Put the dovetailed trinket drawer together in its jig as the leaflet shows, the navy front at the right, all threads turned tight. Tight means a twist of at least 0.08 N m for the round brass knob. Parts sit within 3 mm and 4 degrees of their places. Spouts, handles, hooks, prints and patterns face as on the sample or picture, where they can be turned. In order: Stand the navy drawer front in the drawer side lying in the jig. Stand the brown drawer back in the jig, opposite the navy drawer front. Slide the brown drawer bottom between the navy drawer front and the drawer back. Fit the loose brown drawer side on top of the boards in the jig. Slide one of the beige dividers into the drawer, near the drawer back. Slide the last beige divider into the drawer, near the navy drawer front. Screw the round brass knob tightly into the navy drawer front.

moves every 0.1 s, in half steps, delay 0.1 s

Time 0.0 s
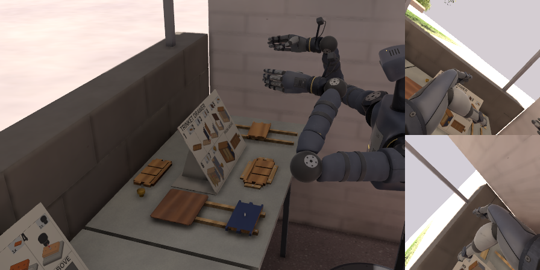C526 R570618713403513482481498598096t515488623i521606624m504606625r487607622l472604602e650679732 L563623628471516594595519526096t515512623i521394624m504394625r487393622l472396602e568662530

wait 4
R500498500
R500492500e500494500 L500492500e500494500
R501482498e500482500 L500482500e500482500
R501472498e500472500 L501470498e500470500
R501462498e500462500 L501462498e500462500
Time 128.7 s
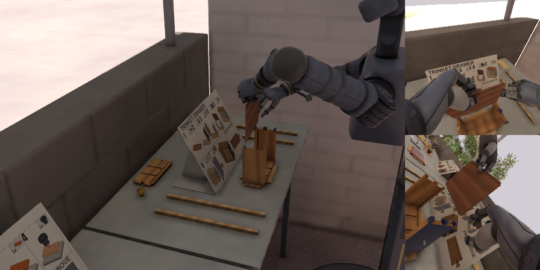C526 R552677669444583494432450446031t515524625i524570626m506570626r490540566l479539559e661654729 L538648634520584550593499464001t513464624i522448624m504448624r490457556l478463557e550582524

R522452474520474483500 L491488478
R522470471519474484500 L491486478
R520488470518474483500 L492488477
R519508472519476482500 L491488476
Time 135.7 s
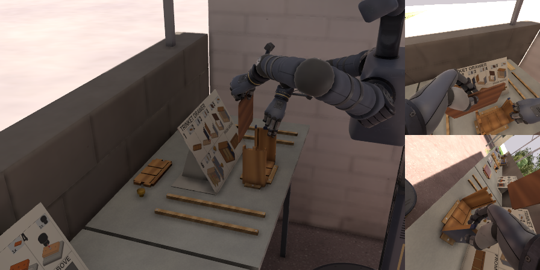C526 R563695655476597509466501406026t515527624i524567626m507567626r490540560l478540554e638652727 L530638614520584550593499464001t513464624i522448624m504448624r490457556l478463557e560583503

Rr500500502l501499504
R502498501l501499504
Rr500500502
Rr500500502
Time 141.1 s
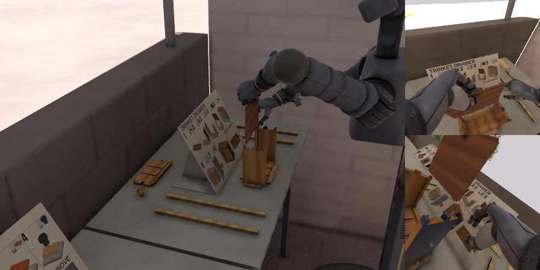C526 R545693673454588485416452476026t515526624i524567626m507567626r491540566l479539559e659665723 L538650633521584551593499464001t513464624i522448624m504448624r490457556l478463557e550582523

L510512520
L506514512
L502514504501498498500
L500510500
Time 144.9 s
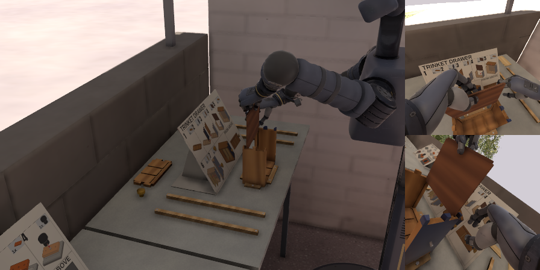C526 R545693673454588485416452476026t515526624i524567626m507567626r491540566l479539559e659665723 L539659637520585549593498464001t513464624i522448624m504448624r490457556l478463557e545586531

hold
hold
hold
hold
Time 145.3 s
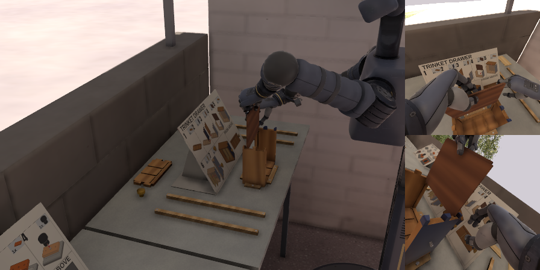C526 R545693673454588485416452476026t515526624i524567626m507567626r491540566l479539559e659665723 L539659637520585549593498464001t513464624i522448624m504448624r490457556l478463557e545586531

hold
hold
L502510504496500502500e494508508
Re496492505 L502524507493500502500e486524515
L502538507e480536510
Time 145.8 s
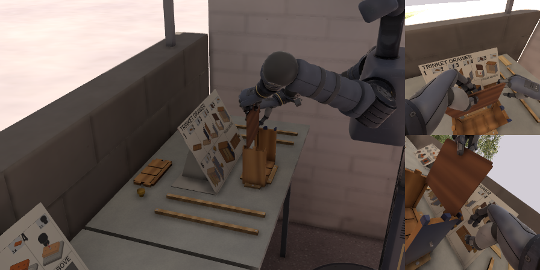C526 R545693673454588485416452476026t515526624i524567626m507567626r491540566l479539559e659665723 L540660638520586548593498464001t513464624i522448624m504448624r490457556l478463557e544587532

L500546503e480542507
L501548498e484540505
L501530496e492522501
L501510496e498506499
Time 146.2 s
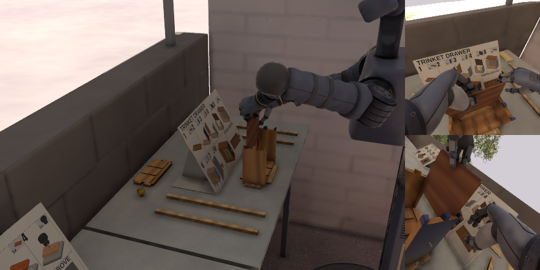C526 R545693673454588485416452476026t515526624i524567626m507567626r491540566l479539559e659664724 L540670638519587546593498464001t513464624i522448624m504448624r490457556l478463557e540596534

L501500498e500498500
hold
hold
hold
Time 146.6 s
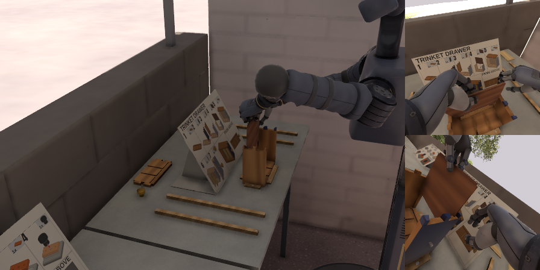C526 R545693673454588485416452476026t515526624i524567626m507567626r491540566l479539559e659664724 L540671638519587546593498464001t513464624i522448624m504448624r490457556l478463557e540596534

hold
hold
L500490500
L500482500503502500500
L500488497504502498500
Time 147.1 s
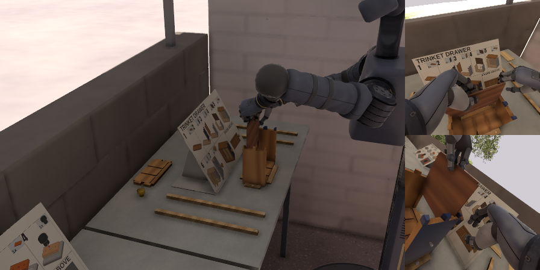C526 R545693673454588485416452476026t515526624i524567626m507567626r491540566l479539559e659664724 L540670638519587546593498464001t513464624i522448624m504448624r490457556l478463557e540596534

L499496494507500498500
L499502494
L500506497
L502504501494500501500
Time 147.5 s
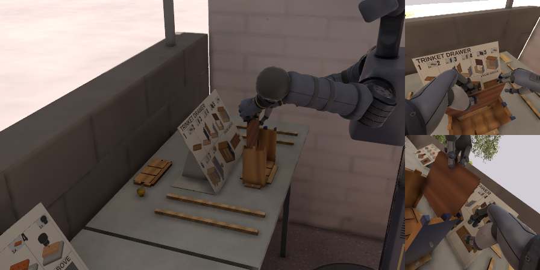C526 R545693673454588485416452476026t515526624i524567626m507567626r491540566l479539559e659664724 L539669637521585549593499464001t513464624i522448624m504448624r490457556l478463557e541597531

L502500501490500503500
L502502501
L500508500500500500500
L500508500
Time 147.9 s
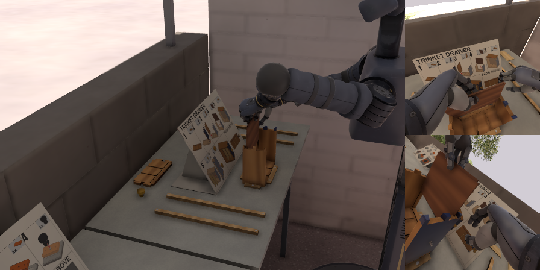C526 R545693673454588485416452476026t515526624i524567626m507567626r491540566l479539559e659664724 L540670638519587546593498464001t513464624i522448624m504448624r490457556l478463557e541595534

L500504503
hold
hold
hold
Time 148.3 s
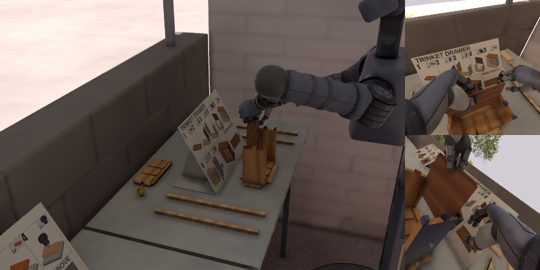C526 R545693673454588485416452476026t515526624i524567626m507567626r491540566l479539559e659664724 L540671638520587546593498464001t513464624i522448624m504448624r490457556l478463557e540596534

hold
hold
hold
hold
Lt501486495i499507497m500507496
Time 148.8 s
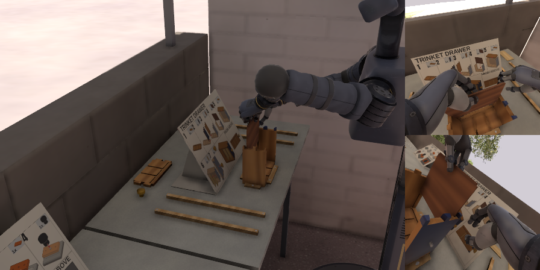C526 R545693673454588485416452476026t515526624i524567626m507567626r491540566l479539559e659664724 L540671638520587546593498464001t513464624i522448624m504448624r490457556l478463557e540596534

Lt500495499i500502499m500502499
Lt500501500i500499500m500499500
Lt500502500i500498500m500498500
Lt500503500i500497500m500497500
Lt500504500i500496500m500496500
Lt501504500i500492501m501492501r500502503l500499501
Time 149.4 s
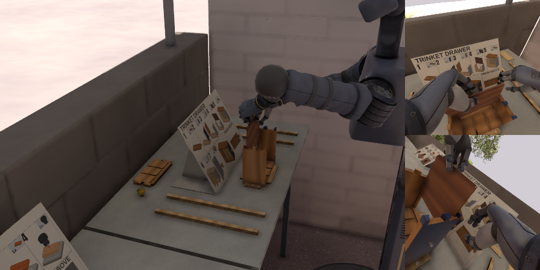C526 R545693673454588485416452476026t515526624i524567626m507567626r491540566l479539559e659664724 L540671638520587546593498464006t513467624i522446625m504446624r490457556l478463557e540596534

Li501493501m502493501r500501503l501499501
Lt502501500i501494501m502495501r500501505
Lm501497500r500501503l501499501
Lr500503504
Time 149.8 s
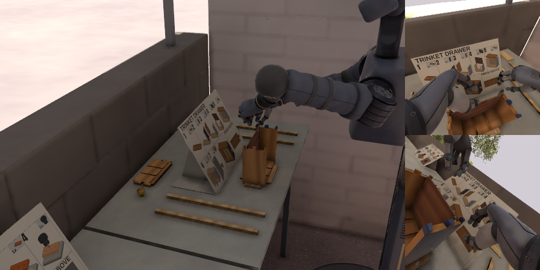C526 R545693673454588485416452476026t515526624i524567626m507567626r491540566l479539559e659664724 L540671638520587546593498464017t514470625i523438626m505438625r490458559l479462558e540596534

Lr500502504l500499501
Lm501500500r500501504
Lr500500502l500500501
Lr500500502l500500501
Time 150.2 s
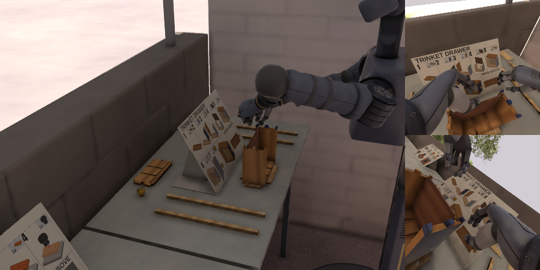C526 R545693673454588485416452476026t515526624i524567626m507567626r491540566l479539559e659664724 L540671638520587546593498464019t515470625i523437626m506436625r490460564l479461559e540596534

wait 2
Lt500501500i500498500r500499500
Lt500510502i500487502m499508494
Lt500525502i497473502m498518477
Lt500535500i495465499m499518462
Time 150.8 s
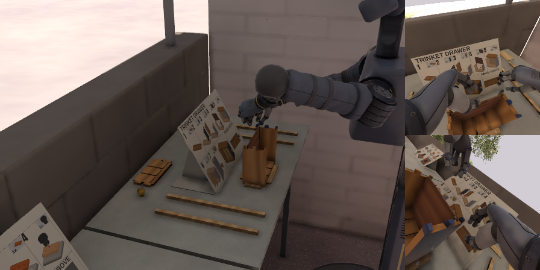C526 R545693673454588485416452476026t515526624i524567626m507567626r491540566l479539559e659664724 L540671638520587546593498464025t515475626i523429627m506441622r490460566l478461560e540596534

Lt500532497i494471496m500510460
Lm501502474
Li496494498m501500488
Lm500501495
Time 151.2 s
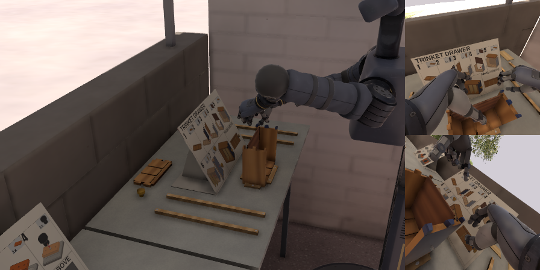C526 R545693673454588485416452476026t515526624i524567626m507567626r491540566l479539559e659664724 L540671638520587546593498464070t515510624i517395624m506456578r490460566l478461560e540596534

hold
L498484496
L496458489
L490450473
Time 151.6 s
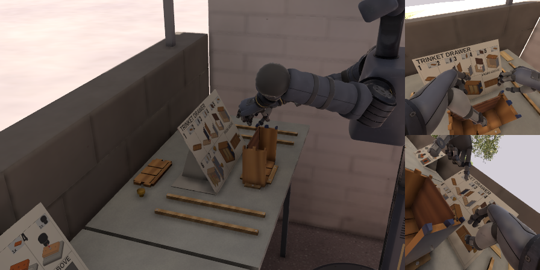C526 R545693673454588485416452476026t515526624i524567626m507567626r491540566l479539559e659664724 L539667637520586546593498464071t515512623i515395624m506457575r490460566l478461560e542593532

L484466451
L476494432497500500500
L466522415
L457538410498498499500e527516423
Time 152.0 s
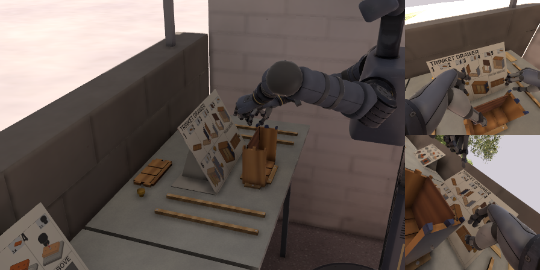C526 R546693673454588485416452476026t515526624i524567626m507567626r491540566l479539559e659664724 L534665623519587545593498464071t515512623i515395624m506457575r490460566l478461560e547592517

L450542413500496500500e529514434
L445540416499496502500e527520440
L440538420497496500500e525522446
L436540422500496500500e521520458
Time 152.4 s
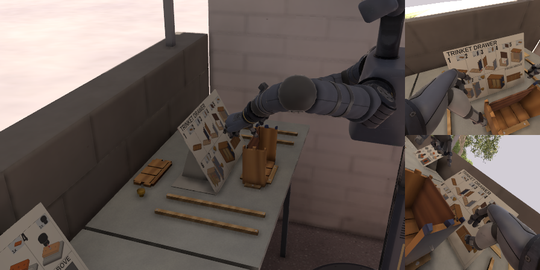C526 R545693673454588485416452476026t515526624i524567626m507567626r491540566l479539559e659664724 L523673606518587545594498466071t515512623i515395624m506457575r490460566l478461560e552595506

L437548423
L439552424
R500500500 L441556428500502503500
L443560432500504503500
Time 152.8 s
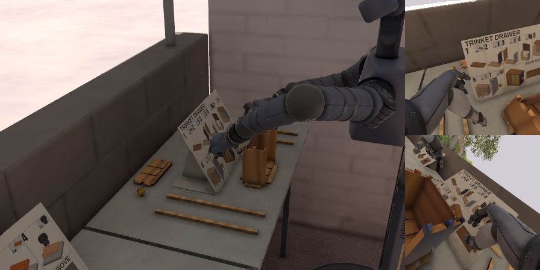C526 R545693673454588485416452476026t515526624i524567626m507567626r491540566l479539559e659664724 L509683589518587546594498467071t515512623i515395624m506457575r490460566l478461560e555598499

L443564432502504501500
L452552444502504501500
L471532466502504501500
L488516483
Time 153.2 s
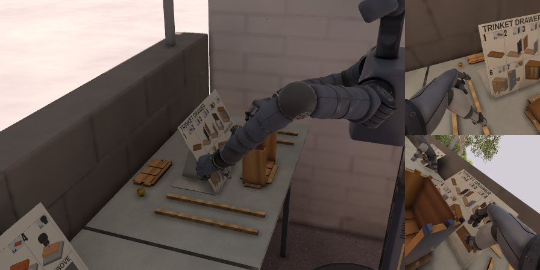C526 R545693673454588485416452476026t515526624i524567626m507567626r491540566l479539559e659664724 L498696576518587546593500464071t515512623i515395624m506457575r490460566l478461560e552598504

hold
hold
hold
hold
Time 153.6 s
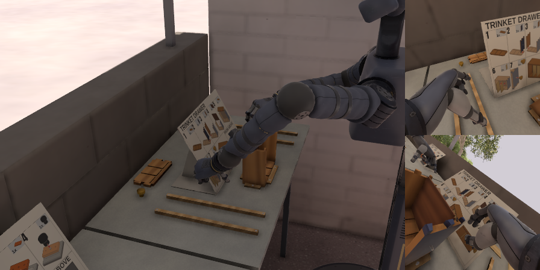C526 R545693673454588485416452476026t515526624i524567626m507567626r491540566l479539559e659664724 L497697575518587547593500463071t515512623i515395624m506457575r490460566l478461560e551599505

hold
hold
R514470495
R528440489
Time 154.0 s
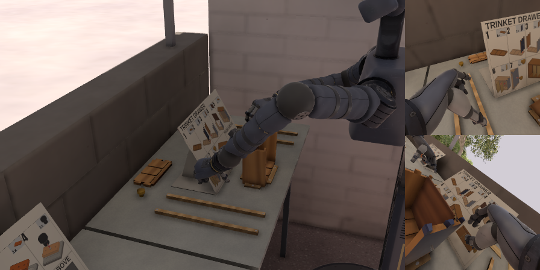C526 R546693673455588485416452476026t515526624i524567626m507567626r491540566l479539559e659664724 L497697575518587547593500463071t515512623i515395624m506457575r490460566l478461560e551599505

R532430487
R532430487
R532430487
R530436487
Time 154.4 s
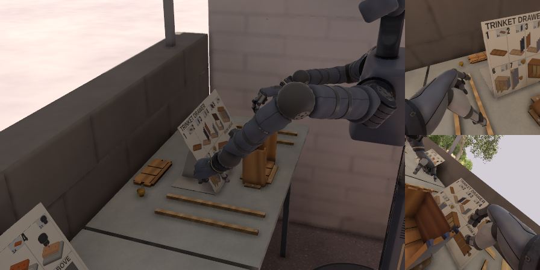C526 R553677670454588485416452476026t515526624i524567626m507567626r491540566l479539559e661658727 L497697575518587547593500463071t515512623i515395624m506457575r490460566l478461560e551599505

R522454491
R512474497
R504490498
R501498498
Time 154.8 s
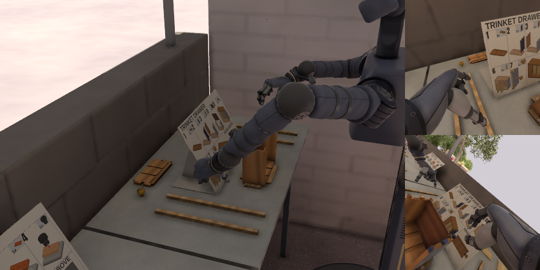C526 R557668669454588485416452476026t515526624i524567626m507567626r491540566l479539559e663653729 L497697575518587547593500463071t515512623i515395624m506457575r490460566l478461560e551599505

hold
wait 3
R499502502
hold
hold
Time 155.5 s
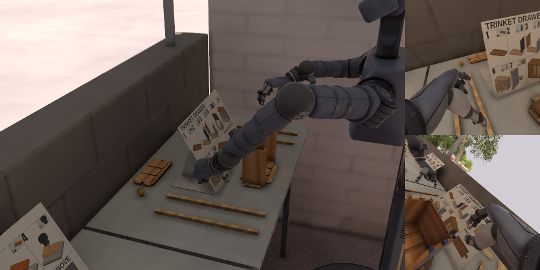C526 R557668669454588485416452476026t515526624i524567626m507567626r491540566l479539559e663653729 L497697575518587547593500463071t515512623i515395624m506457575r490460566l478461560e551599505

hold
hold
B505500500
B516500500
B531500501
